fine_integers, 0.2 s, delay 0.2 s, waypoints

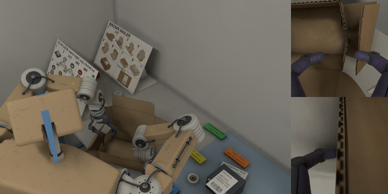R 438 -180 804, 54 1 -84, -2 100 0, 4, tips 0 -11 129, 0 10 130. L 429 45 898, 6 -13 -99, 1 99 -13, 53, tips 0 35 132, 0 -34 133. Base. Camera -470 -447 1983, 72 24 -65, 31 -95 0
43813,-17962,80373,-215,25654,61,418,0,-1059,12944,0,1019,12979,42876,4485,89775,76,30785,-1956,5266,0,3486,13219,0,-3440,13329,0,0,0

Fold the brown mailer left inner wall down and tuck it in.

43875,-17814,80178,-239,25506,-1,0,0,-367,12527,0,19,12333,40867,11946,89313,70,30249,-8706,5318,0,3497,13312,0,-3443,13320,-23,-30,2
